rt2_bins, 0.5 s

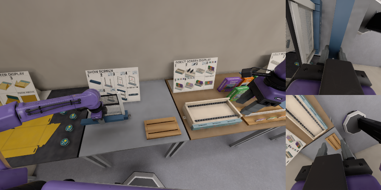R 400 -387 417, 1 9 -100, -98 21 1, 46. L 429 270 177, -1 0 -100, -98 -19 1, 30. Base. Camera 128 5 768, 66 4 -75, 6 -100 0

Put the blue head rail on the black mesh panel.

0 128 128 128 128 128 128 131 163 137 205 127 128 130 254 128 128 128
